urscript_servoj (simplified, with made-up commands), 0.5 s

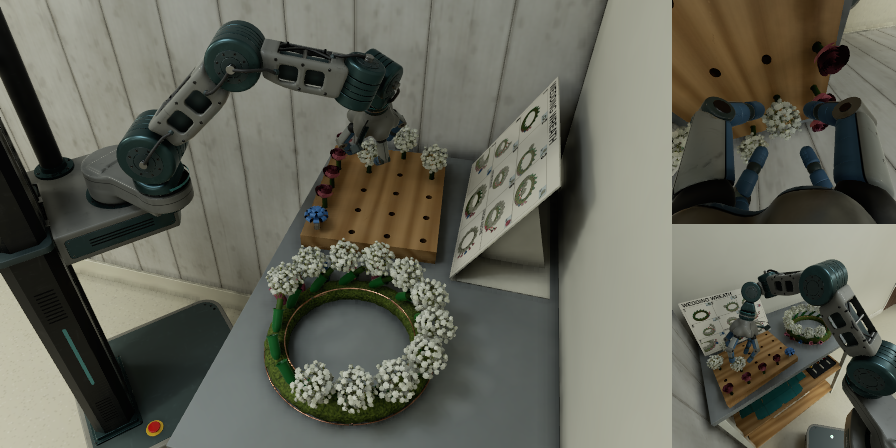R joints 65 -31 38 74 -60 55 -61, 588 -226 131, 24 43 -87, 11 88 47, 75, tips 0 -47 157, 47 0 158, 0 47 158, -46 0 157. Torso joints 584. Base. Camera -19 -1117 796, 38 66 -65, 86 -51 -2
servoj([1.1397, -0.5496, 0.6646, 1.2944, -1.0393, 0.9642, -1.0588])
rq_move(136)
set_thumb([0.000, -0.047, 0.157])
set_index([0.047, 0.000, 0.158])
set_middle([0.000, 0.047, 0.158])
set_ring([-0.046, 0.000, 0.157])
set_torso([0.584])
set_base([0.000, 0.000, 0.0000])

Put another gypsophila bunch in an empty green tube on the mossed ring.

servoj([1.1677, -0.6017, 0.6739, 1.3154, -0.9840, 0.9329, -1.0897])
rq_move(152)
set_thumb([0.000, -0.042, 0.157])
set_index([0.041, 0.000, 0.158])
set_middle([0.000, 0.041, 0.158])
set_ring([-0.041, 0.000, 0.157])
set_base([0.000, 0.000, -0.0001])
